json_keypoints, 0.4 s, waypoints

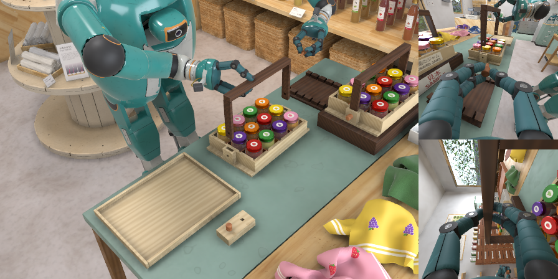R 491 -24 1021, 93 36 -4, -2 -8 -100, 10, tips 0 -15 145, 12 13 146, -12 12 146. L 406 342 921, 30 -93 -20, -95 -31 1, 5, tips 0 10 146, 12 -14 147, -12 -11 146. Base. Camera 1194 -779 1711, -58 49 -65, 70 71 -8
{"right": {"points": [379.2, -67.3, 1026.7, 491.2, -22.7, 1036.1, 490.7, -24.9, 1006.4], "thumb": [0.0, -14.5, 144.9], "index": [11.5, 12.9, 145.9], "middle": [-11.5, 11.8, 146.0]}, "left": {"points": [369.7, 454.3, 945.1, 393.8, 338.6, 920.9, 417.5, 346.3, 920.6], "thumb": [0.0, 9.7, 145.8], "index": [11.5, -13.6, 146.7], "middle": [-11.5, -11.0, 146.5]}, "base": [0.0, 0.0, 0.000]}

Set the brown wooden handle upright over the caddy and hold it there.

{"right": {"points": [377.1, -69.6, 1011.6, 489.0, -25.4, 1016.2, 488.6, -26.9, 996.2], "thumb": [0.0, 9.6, 132.8], "index": [11.5, -6.8, 137.0], "middle": [-11.5, -10.0, 135.2]}, "left": {"points": [369.5, 454.2, 945.3, 396.0, 339.3, 921.0, 415.0, 345.4, 920.7], "thumb": [0.0, 6.2, 144.4], "index": [11.5, -8.9, 144.7], "middle": [-11.5, -8.3, 145.6]}, "base": [0.1, 0.0, 0.000]}
